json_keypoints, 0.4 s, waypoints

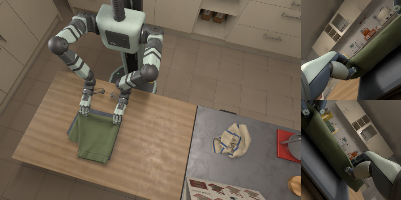R 577 -84 73, 69 3 -72, 71 14 69, 1, tips 17 38 102, 17 53 106, 5 49 105, -11 43 101. L 579 103 74, 69 -5 -72, -72 -7 -69, 1, tips 17 -37 102, 17 -53 106, 4 -48 106, -10 -42 101. Base. Camera 820 348 1142, -37 -7 -93, -24 97 3
{"right": {"points": [494.4, -88.6, 159.9, 570.0, -85.8, 66.2, 584.7, -83.0, 80.4], "thumb": [17.2, 37.6, 102.2], "index": [17.2, 52.9, 106.2], "middle": [4.6, 48.7, 104.8], "ring": [-10.7, 42.8, 100.9]}, "left": {"points": [496.3, 108.8, 160.1, 572.0, 102.3, 66.6, 586.8, 103.8, 80.8], "thumb": [17.4, -37.2, 101.5], "index": [17.5, -53.1, 105.9], "middle": [4.0, -47.6, 105.8], "ring": [-9.6, -41.8, 100.8]}, "base": [0.0, 0.0, 0.000]}

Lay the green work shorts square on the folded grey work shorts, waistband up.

{"right": {"points": [483.1, -88.5, 154.5, 558.6, -85.7, 60.7, 573.0, -83.4, 74.4], "thumb": [19.1, 71.6, 78.2], "index": [16.4, 23.8, 91.2], "middle": [4.1, 37.3, 98.4], "ring": [-9.4, 40.1, 100.0]}, "left": {"points": [484.3, 109.3, 153.4, 560.1, 102.1, 60.1, 574.6, 103.4, 73.9], "thumb": [18.8, -69.4, 78.6], "index": [16.4, -25.1, 92.1], "middle": [4.1, -33.2, 98.0], "ring": [-9.5, -38.8, 99.4]}, "base": [0.0, -0.1, 0.000]}
